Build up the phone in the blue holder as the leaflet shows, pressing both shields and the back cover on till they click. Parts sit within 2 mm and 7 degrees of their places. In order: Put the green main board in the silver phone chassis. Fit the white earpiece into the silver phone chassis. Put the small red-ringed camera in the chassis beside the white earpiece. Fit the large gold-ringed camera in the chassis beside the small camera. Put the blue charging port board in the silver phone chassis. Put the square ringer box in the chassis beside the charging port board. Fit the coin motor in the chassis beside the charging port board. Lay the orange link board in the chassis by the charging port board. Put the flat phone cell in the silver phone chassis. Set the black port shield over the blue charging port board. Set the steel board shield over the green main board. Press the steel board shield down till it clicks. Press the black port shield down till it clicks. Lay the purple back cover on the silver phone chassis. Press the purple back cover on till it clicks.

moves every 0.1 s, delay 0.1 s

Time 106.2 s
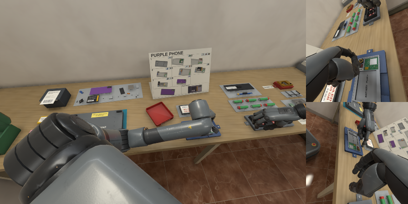C550 R632628321500600500407500537021t517528624i525566625m506566625r486566621e612571240 L568641332500600500422500438000t536422595i530390621m506460565r487463560e465619299 E536549

L500509500
L500508500
L500507500
hold
hold
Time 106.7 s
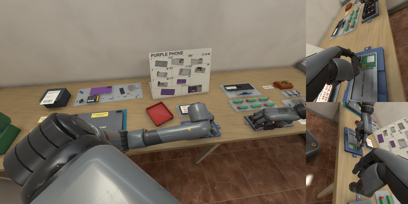C550 R632628321500600500407500537021t517528624i525566625m506566625r486566621e612571240 L568645332500600500422500438000t535423594i530390621m506460565r487463560e464620298 E536549

hold
L500500500
L500501500499500499500
L500502500
hold
L499501500
L499502500
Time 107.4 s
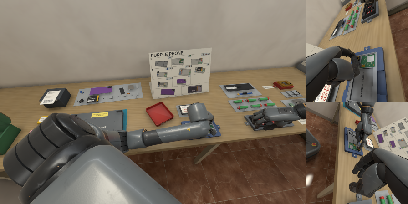C550 R632628321500600500407500537021t517528624i525566625m506566625r486566621e612571240 L569646332501600499422500438000t535423594i530390621m506460565r487463560e464620297 E536549

hold
L500501500
L500501500
L500501500
L500502500
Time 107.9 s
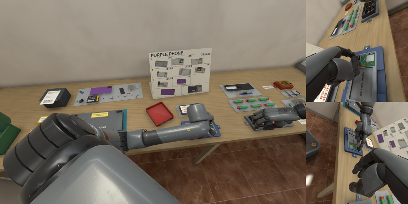C550 R632628321500600500407500537021t517528624i525566625m506566625r486566621e612571240 L568646333501600499422500438000t535423594i530390621m506460565r487463560e464620297 E536549

hold
L500502500
hold
L500500500i500501500
hold
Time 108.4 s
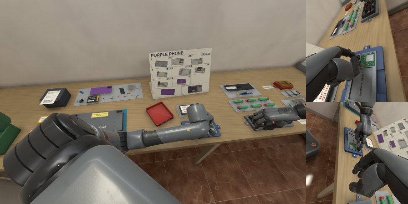C550 R632628321500600500407500537021t517528624i525566625m506566625r486566621e612571240 L569647333501600500422501438000t535423594i530389621m506460565r487463560e464620297 E536549

hold
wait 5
L500501500501500501500
L499501502501503501500
L499501504500508501500
L498501506500512501500
